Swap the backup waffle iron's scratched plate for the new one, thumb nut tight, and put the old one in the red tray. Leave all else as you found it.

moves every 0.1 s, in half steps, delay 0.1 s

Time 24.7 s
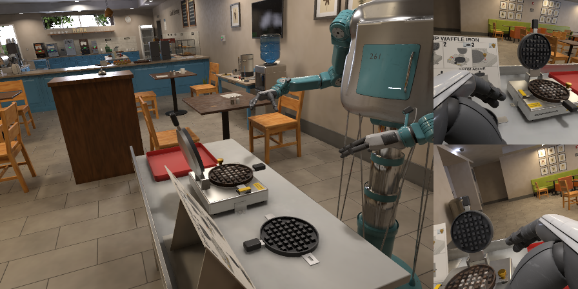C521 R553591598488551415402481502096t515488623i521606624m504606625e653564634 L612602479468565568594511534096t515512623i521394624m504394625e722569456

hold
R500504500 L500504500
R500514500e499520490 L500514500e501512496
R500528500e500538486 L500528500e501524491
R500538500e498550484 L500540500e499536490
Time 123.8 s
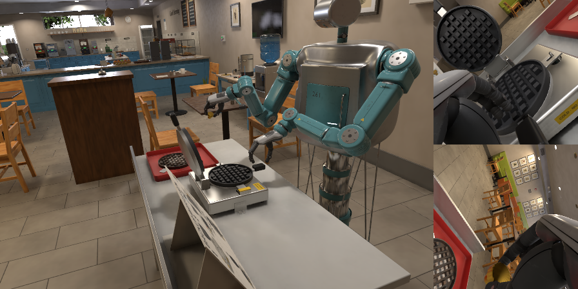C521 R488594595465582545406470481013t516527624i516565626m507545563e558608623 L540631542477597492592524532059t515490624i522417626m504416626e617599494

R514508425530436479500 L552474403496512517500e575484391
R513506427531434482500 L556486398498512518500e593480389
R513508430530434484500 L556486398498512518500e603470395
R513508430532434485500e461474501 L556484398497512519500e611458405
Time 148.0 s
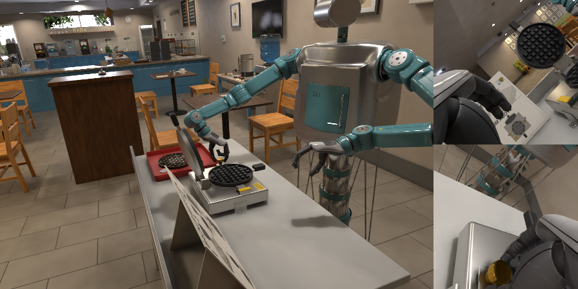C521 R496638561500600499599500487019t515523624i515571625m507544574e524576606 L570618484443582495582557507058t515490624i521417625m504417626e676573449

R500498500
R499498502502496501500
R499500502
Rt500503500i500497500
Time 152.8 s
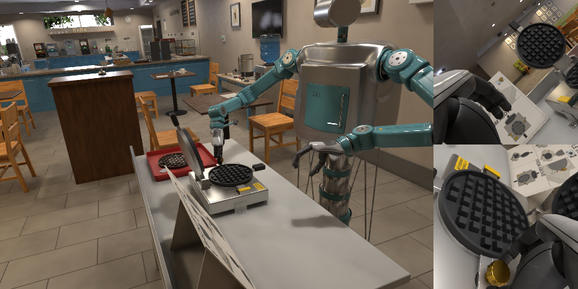C521 R496638562499600501494501400020t515523624i515571625m506544571e538585644 L570618484443582495582557507058t515490624i521417625m504417626e676573449

R500498500499398497500m500500502
R501500498499396497500m500500502
R501498498501396498500
R501498498501398498500
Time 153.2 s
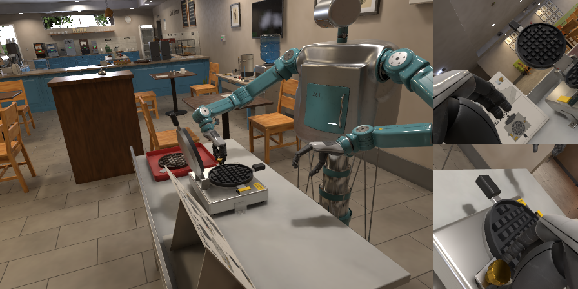C521 R496638562500600500565500424019t515523624i515571625m506543574e530583628 L570618484443582495582557507058t515490624i521417625m504417626e676573449

R500498500501398498500
R500500500502398501500
R500498500502406501500
R499498502504440501500
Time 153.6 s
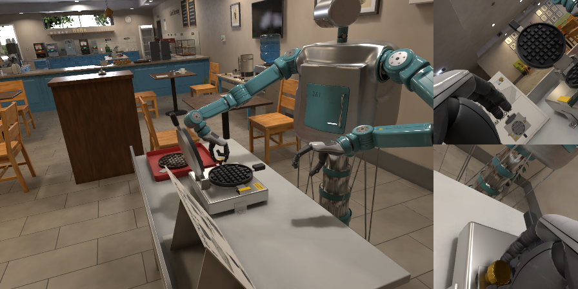C521 R496638561500600499599500488019t515523624i515571625m506543574e524576605 L570618484443582495582557507058t515490624i521417625m504417626e676573449

R499498502
R499500502502496501500
hold
R500500500
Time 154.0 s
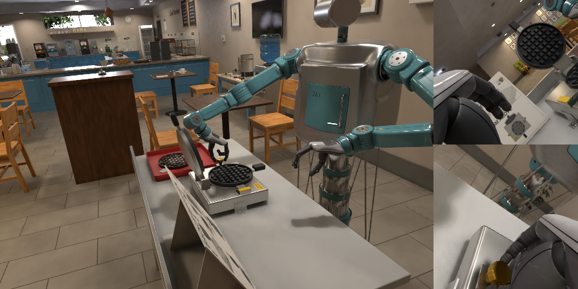C521 R496638562500600500600500506019t515523624i515571625m506543574e524573598 L570618485443582495582557507058t515490624i521417625m504417626e676573449

Rt500501500i500498500
R500500500500502500500t500504500i500496500
R500500500500504500500
R500500500500504500500i500501500
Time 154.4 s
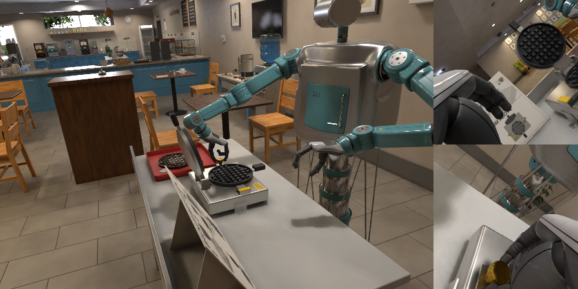C521 R496638561500600500600500505016t515525624i515570625m506543574e524573598 L570618484443582495582557507058t515490624i521417625m504417626e676573449

R500500500500506500500t500503500i500501500
R500500500500508500500t500501500i500496499
R500500500500516500500t501507498i501489498m500500497
R500502500500550500500t502513496i502484496
